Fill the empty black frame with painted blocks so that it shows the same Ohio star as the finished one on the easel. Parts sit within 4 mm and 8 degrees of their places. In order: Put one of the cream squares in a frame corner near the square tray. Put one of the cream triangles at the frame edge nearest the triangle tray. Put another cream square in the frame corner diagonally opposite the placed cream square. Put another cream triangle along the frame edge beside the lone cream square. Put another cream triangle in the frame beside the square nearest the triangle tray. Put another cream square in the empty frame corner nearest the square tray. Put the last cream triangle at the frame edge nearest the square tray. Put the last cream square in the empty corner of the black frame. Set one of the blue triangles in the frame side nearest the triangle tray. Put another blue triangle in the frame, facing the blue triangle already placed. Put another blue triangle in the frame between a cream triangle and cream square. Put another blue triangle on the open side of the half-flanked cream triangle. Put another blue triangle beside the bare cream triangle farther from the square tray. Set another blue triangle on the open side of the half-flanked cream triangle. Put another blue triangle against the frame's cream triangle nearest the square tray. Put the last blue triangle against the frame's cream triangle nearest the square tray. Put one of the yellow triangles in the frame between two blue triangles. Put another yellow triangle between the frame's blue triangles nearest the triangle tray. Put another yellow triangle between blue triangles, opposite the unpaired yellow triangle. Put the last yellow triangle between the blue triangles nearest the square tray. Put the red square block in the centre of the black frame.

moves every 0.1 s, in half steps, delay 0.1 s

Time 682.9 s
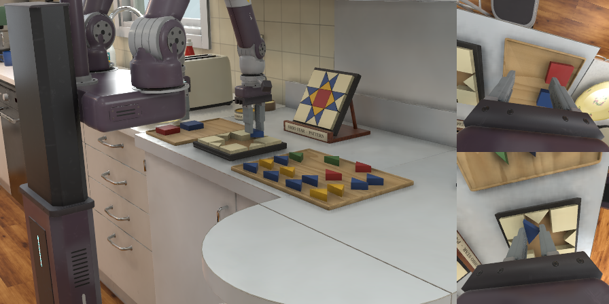C516 R514611689501600500417500445027e493494658 L452609741501600499441502580070e438485728

L464518546
L476518527
L489512512502498501500
L496506502
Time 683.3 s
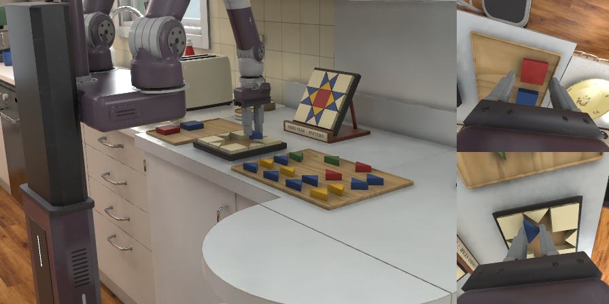C516 R514611689501600500417500445027e493495658 L446613750501600499440501580070e435489734

hold
hold
hold
hold
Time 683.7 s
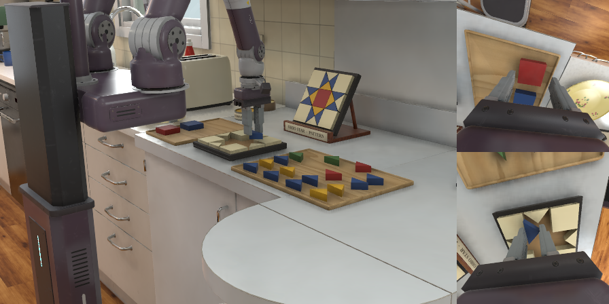C516 R514611689501600500417500445027e493495658 L445613750501600499439501580070e435489735

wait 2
R499500497
R501500496 L501498496
L502498494
R501498496
